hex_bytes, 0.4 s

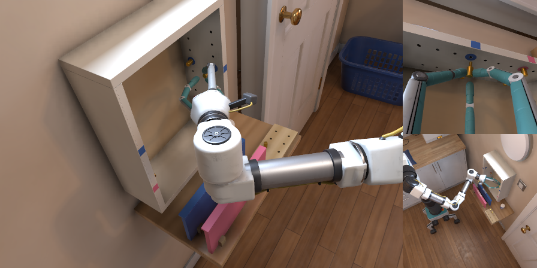R -37 436 611, -9 17 98, -24 95 -19, 15, tips 0 -12 200, 9 6 199, -16 9 200. Base. Camera 759, -7 72 69, 99 10 0

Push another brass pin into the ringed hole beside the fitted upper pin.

8157F8824800800800FFC800800800800800800800800800800800800
